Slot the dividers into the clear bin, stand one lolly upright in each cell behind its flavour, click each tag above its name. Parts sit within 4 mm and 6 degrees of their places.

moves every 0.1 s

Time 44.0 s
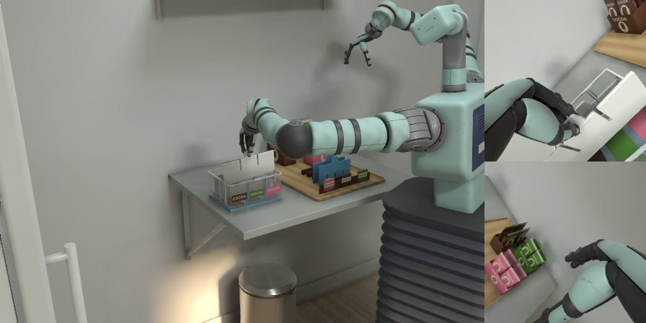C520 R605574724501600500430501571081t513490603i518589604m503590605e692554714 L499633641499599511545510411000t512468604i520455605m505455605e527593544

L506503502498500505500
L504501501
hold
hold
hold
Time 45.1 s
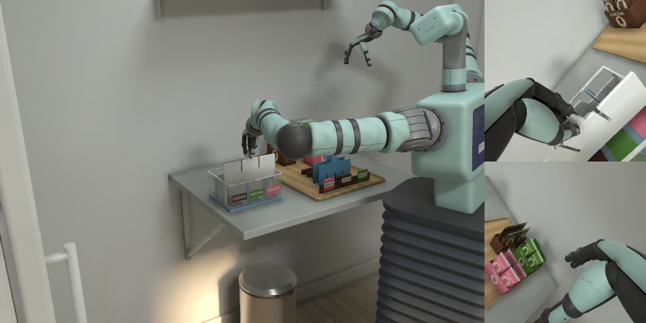C520 R605574724501600500430501571081t513490603i518589604m503590605e692554714 L501635642494599509545510411000t512468604i520455605m505455605e527594544

L501508499
L501518499499500500500e499506504
L501525499
L501527500500500501500
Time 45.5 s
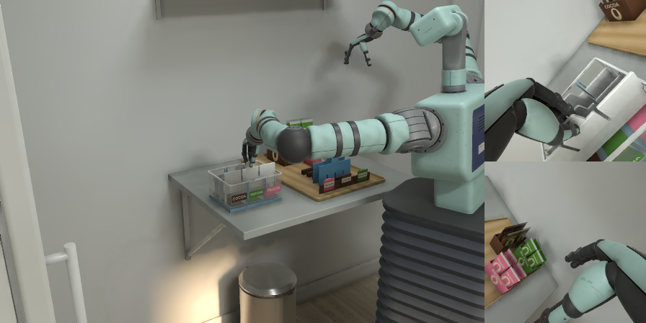C520 R605574724501600500430501571081t513490603i518589604m503590605e692554714 L501644642494600508545509411000t512468604i520455605m505455605e527596545

L501524500
L502518499t500495499i500502499m500503499
L502509499t500498500i500501500m500501500
Lt500501500i500499500m500499500
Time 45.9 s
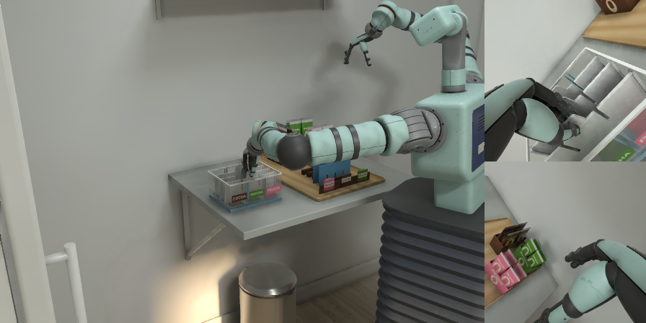C520 R605574724501600500430501571081t513490603i518589604m503590605e692554714 L501651642494599508545510411001t512468605i520454606m505455606e527601545

Li500499500m500499500
Lt500502500i500498500m500498500
Lt500503500i500497500m500497500
Lt500505500i500494500m500494500
hold
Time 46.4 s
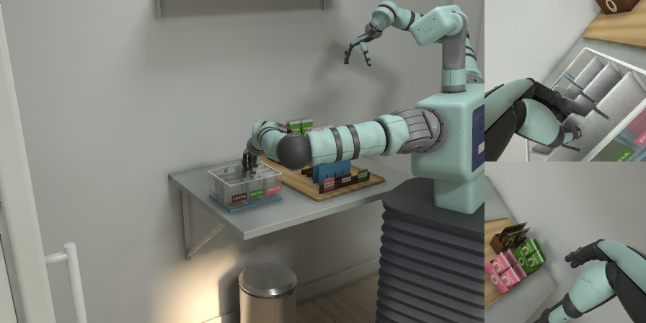C520 R605574724501600500430501571081t513490603i518589604m503590605e692554714 L501651642494599508545510411010t512472605i520450605m505450605e527601545

Lm500496500
hold
Lt501500500
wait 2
L502493500
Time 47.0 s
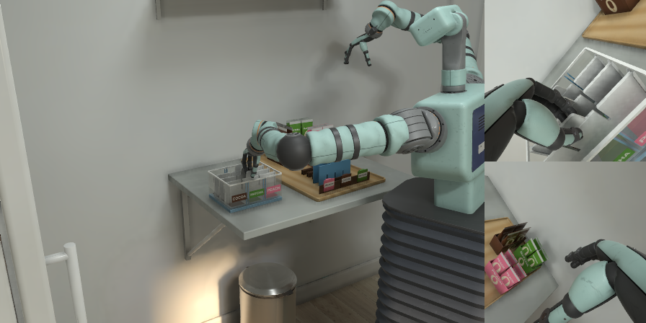C520 R605574724501600500430501571081t513490603i518589604m503590605e692554714 L501651642494599508545510411014t513474604i520447606m505447606e527601545

L504487501
L509479504499500501500
L515472507
L522470511499499502500
